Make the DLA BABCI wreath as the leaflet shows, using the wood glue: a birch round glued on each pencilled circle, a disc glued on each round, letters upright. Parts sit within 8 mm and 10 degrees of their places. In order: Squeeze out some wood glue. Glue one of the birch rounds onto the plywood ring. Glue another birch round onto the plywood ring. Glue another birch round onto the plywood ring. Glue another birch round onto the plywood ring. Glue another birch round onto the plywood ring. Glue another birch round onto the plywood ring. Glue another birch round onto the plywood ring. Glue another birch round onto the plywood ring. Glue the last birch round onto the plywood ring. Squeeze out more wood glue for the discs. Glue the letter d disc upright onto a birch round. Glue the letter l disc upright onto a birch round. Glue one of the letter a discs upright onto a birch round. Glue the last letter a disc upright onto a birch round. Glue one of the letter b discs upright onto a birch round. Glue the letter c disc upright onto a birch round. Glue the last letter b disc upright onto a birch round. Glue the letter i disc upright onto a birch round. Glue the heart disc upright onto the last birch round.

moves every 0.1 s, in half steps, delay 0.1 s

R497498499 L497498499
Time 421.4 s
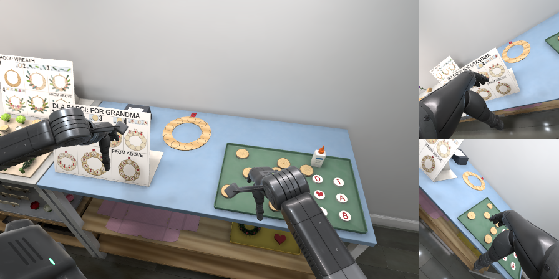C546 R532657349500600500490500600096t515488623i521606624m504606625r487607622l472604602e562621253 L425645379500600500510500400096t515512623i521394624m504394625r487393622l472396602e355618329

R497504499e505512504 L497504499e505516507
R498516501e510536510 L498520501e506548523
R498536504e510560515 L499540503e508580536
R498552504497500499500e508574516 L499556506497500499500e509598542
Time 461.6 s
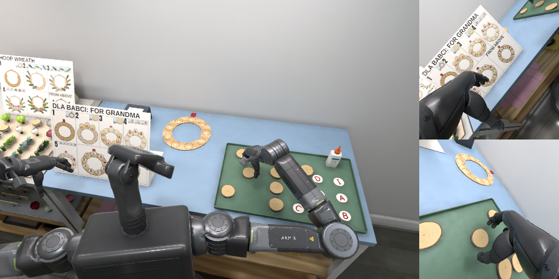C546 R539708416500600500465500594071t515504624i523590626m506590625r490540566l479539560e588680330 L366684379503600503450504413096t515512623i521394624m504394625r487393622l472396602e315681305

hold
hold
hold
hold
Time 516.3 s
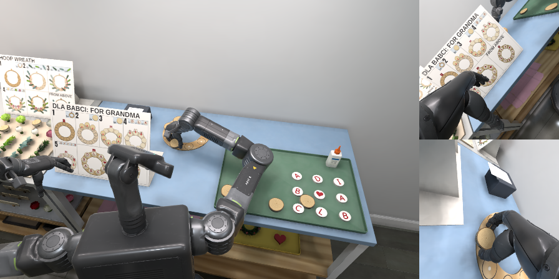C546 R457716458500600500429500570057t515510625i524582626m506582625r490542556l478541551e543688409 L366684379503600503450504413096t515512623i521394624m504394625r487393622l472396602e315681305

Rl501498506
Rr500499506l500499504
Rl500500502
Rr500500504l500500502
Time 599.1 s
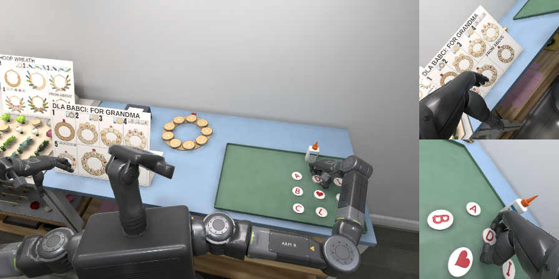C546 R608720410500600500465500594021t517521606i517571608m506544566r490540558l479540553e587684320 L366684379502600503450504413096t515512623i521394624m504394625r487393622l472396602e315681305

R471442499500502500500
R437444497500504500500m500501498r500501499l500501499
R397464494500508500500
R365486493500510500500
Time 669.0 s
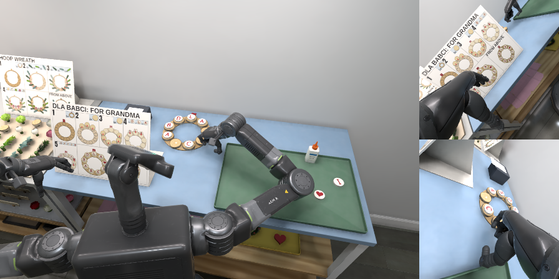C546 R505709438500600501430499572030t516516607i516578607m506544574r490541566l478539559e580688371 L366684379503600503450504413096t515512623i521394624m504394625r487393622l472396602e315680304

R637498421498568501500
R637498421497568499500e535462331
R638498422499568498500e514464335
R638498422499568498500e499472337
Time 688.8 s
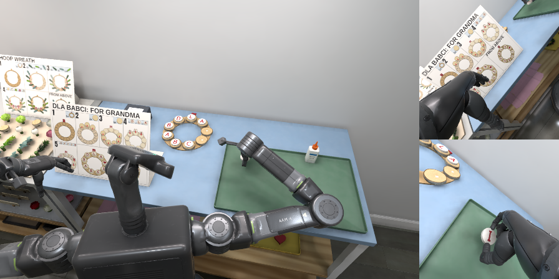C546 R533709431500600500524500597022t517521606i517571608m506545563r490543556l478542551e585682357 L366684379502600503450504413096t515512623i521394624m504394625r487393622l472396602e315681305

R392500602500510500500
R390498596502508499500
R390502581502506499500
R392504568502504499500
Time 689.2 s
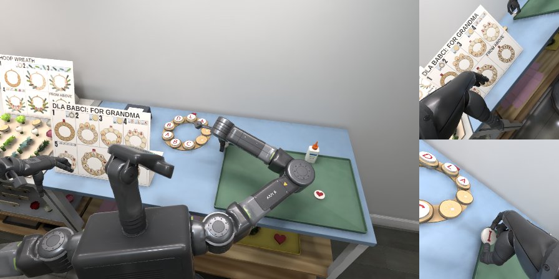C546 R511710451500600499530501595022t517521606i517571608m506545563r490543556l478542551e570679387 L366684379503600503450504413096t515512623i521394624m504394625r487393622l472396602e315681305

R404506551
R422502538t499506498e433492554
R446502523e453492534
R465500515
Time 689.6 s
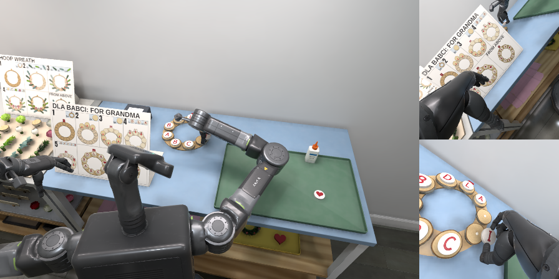C546 R490711462500600499532500595022t516521606i517571608m506545563r490543556l478542551e551677404 L366685379503600503450504413096t515512623i521394624m504394625r487393622l472396602e315681305

R483500506
R496498500501500502500
hold
hold
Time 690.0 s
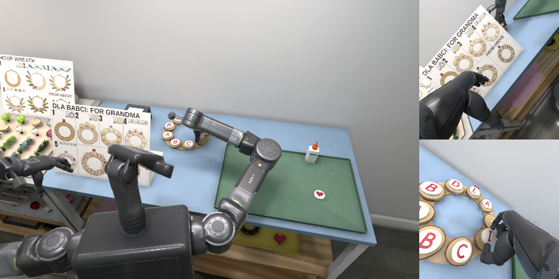C546 R487711464500600500532500595022t516522606i517571608m506545563r490543556l478542551e549677405 L366684379503600503450504413096t515512623i521394624m504394625r487393622l472396602e315681305

hold
hold
R505498497
hold
hold
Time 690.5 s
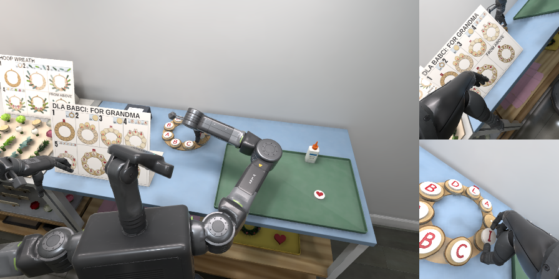C546 R487711463500600500532500595022t516522606i517571608m506545563r490543556l478542551e549677405 L366684379503600503450504413096t515512623i521394624m504394625r487393622l472396602e315681305

R502498499
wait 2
R503506498500502500500
R503514498
R504522500
R503522498
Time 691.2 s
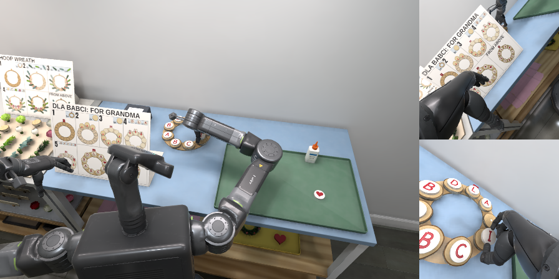C546 R487713463500600500533500594022t516522606i517571608m506545563r490543556l478542551e550678405 L366684379503600503450504413096t515512623i521394624m504394625r487393622l472396602e315681305

R503520498
R502516499t500504499i501495499
R502508499t500501500i500498500
R502502499t500499500i500501500
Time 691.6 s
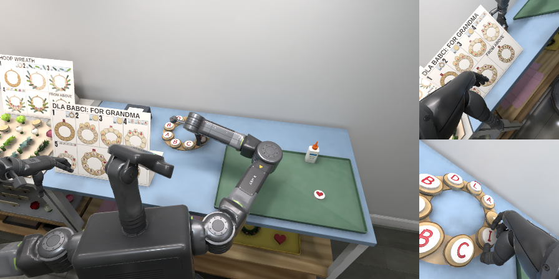C546 R488717464500600500533500594022t516521607i517571608m506545563r490543556l478542551e550680405 L366684379503600503450504413096t515512623i521394624m504394625r487393622l472396602e315681305

Rt500498500
Rt500498500i500501500
Rt499497500i500502500
Rt498496500i499504499
Rt499497500i499505499
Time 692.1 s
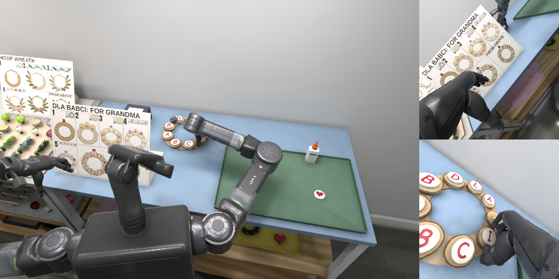C546 R488718464500600500533500594027t515518607i517574608m506545563r490543556l478542551e550680405 L366684379503600503450504413096t515512623i521394624m504394625r487393622l472396602e315681305

Rt501499500i500503500m500499503r500499502l500499501
Ri500501500m500499506r501496504l501498505
Rr500499505l500499504
Rm500500506r500499503l501498504
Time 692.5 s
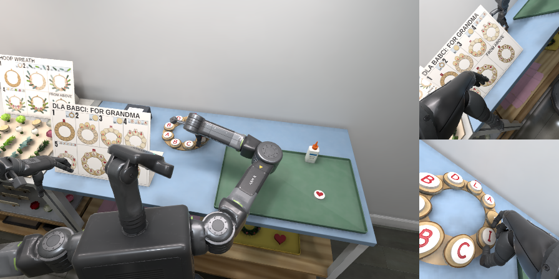C546 R488718464500600500533500594030t516516607i516578608m506544566r490542558l478541552e550680405 L366684379503600503450504413096t515512623i521394624m504394625r487393622l472396602e315681305

Rm500500506r500501504l501499504
Rl501499504
Rr500501503
Rr500500502
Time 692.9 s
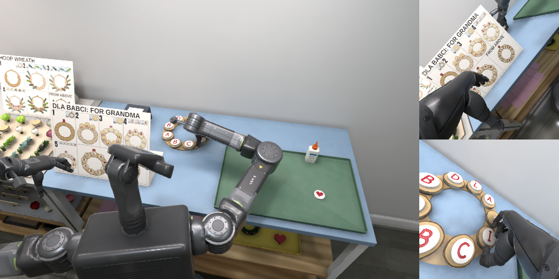C546 R488718464500600500533500594030t516516607i516578607m506544573r490541563l479539558e550680405 L366684379503600503450504413096t515512623i521394624m504394625r487393622l472396602e315681305

R501490497l500500501
R502476496r500499501
R519460488500504500500t500499500i500501500r500499501
R546452471500512500500
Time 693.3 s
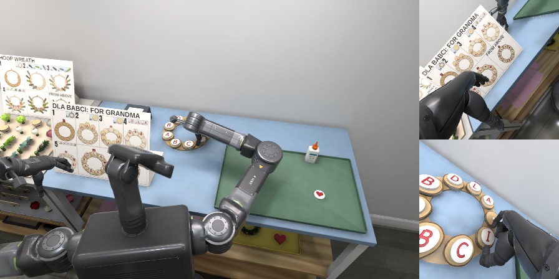C546 R489714463500600500533500594030t516516607i516578607m506544574r490541565l479539560e551679404 L366684379503600503450504413096t515512623i521394624m504394625r487393622l472396602e315681305

R579462450500518500500e555484456
R607478430500524500500e577494435
R624492419500528500500e589500416
R629500416500530500500
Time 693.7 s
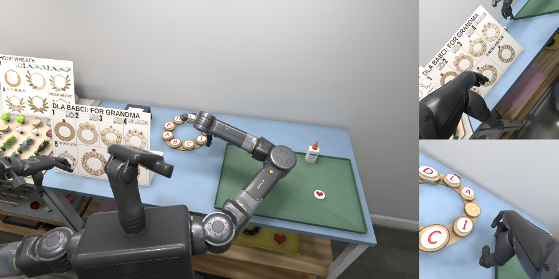C546 R507709451500600500547500588031t516516607i516578607m506544574r490540566l479539560e564677393 L366684379503600503450504413096t515512623i521394624m504394625r487393622l472396602e315681305

R632498417500530500500
R632500417497532499500
R631498415497532499500
R631498415497532499500
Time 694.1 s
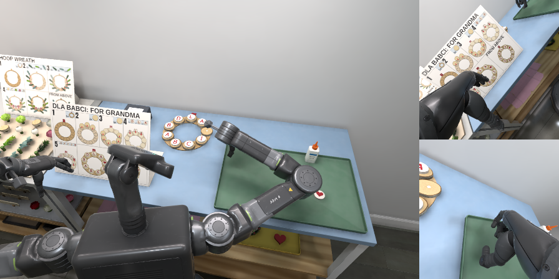C546 R529709438500600500562500578031t516516607i516578607m506544574r490540566l479539560e576679378 L366684379503600503450504413096t515512623i521394624m504394625r487393622l472396602e315680304

R631498415500530500500
R629498416500530500500
R629498416499530498500
R629498416497530499500e514522375
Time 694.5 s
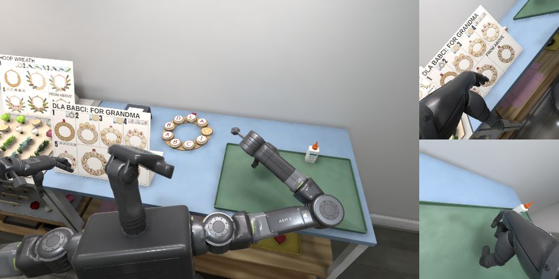C546 R555709422499600501577500564031t516516607i516578607m506544574r490540566l479539560e586683353 L366684379503600503450504413096t515512623i521394624m504394625r487393622l472396602e315680305

R629500416499528498500e501526379
R628502419500526500500e493528381
R627506420499522498500e486522388
R621508421500518500500
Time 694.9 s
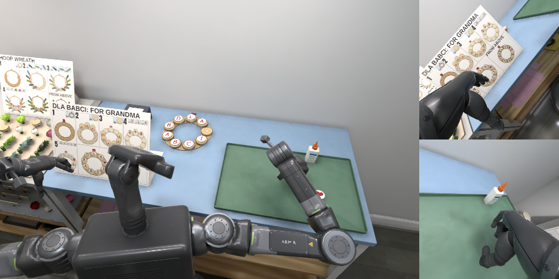C546 R580710407499600500587500549031t516516607i516578607m506544574r490540566l479539560e588687328 L366684379503600503450504413096t515512623i521394624m504394625r487393622l472396602e315681305

R605512431
R587514443
R566512458499502498500
R544508472
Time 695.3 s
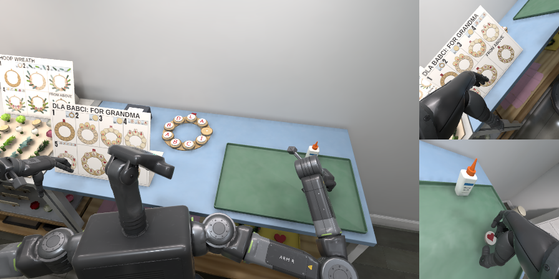C546 R602712393499600500590501543031t516516607i516578607m506544574r490540566l479539560e583690308 L366684379503600504450504413096t515512623i521394624m504394625r487393622l472396602e315681305

R525504484e493510485
hold
hold
hold
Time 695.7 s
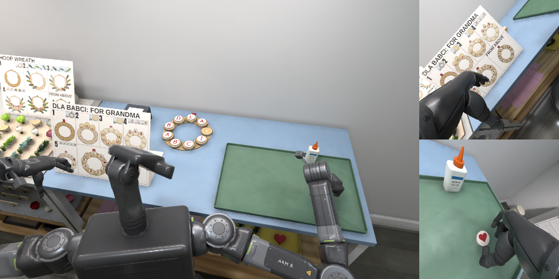C546 R605713391500600500590500543031t516516607i516578607m506544574r490540566l479539560e582692306 L366684379502600503450504413096t515512623i521394624m504394625r487393622l472396602e315681305

hold
hold
hold
R498498501
R497498502
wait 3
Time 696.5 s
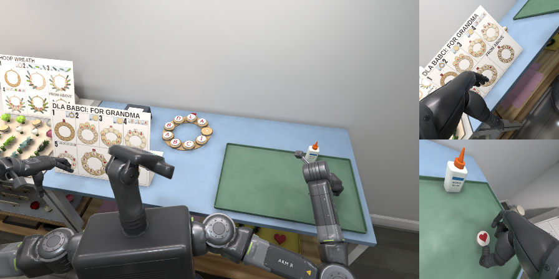C546 R605713391500600500590500543031t516516607i516578607m506544574r490540566l479539560e582692306 L366684379503600504450504413096t515512623i521394624m504394625r487393622l472396602e315681305

R498512501
R497524502
R498530501
R498528501
R498522501
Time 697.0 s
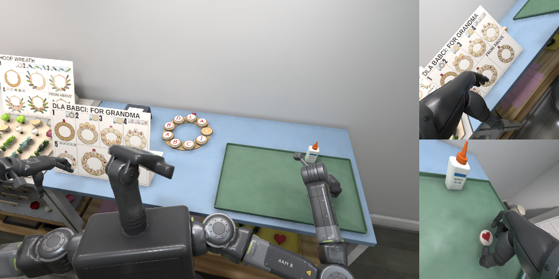C546 R605718391500600500590500543031t516516607i516578607m506544574r490540566l479539560e582692305 L366684379503600504450504413096t515512623i521394624m504394625r487393622l472396602e315681305

R498516501t500503499i500497500
R500508500t500505499i500495500
hold
Rt501504500i501495500
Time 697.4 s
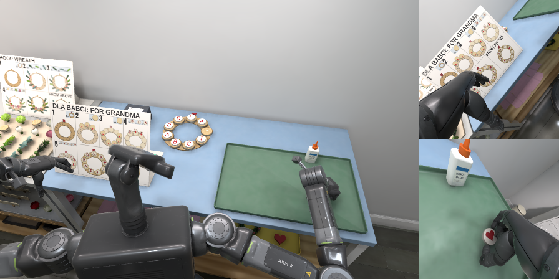C546 R604721392500600500590500543026t516519606i516575608m506544574r490540566l479539560e581692304 L366684379503600504450504413096t515512623i521394624m504394625r487393622l472396602e315681305

Ri501495500
Rt500500501i500499500
Rt499500500i500499499
Rt500503499i500496498m500500497r500500497l500500498
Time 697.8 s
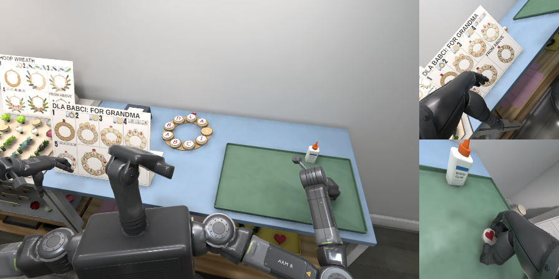C546 R604721392500600500590500543023t517520607i517572608m506544574r490540566l479539560e581692304 L366684379503600504450504413096t515512623i521394624m504394625r487393622l472396602e315681305

Rt501505498i501494498l501500497
Ri501495499m500500497r500500497
Rt501507499i501494499m500500497r500500497l501501497
Rm500500497r500500497
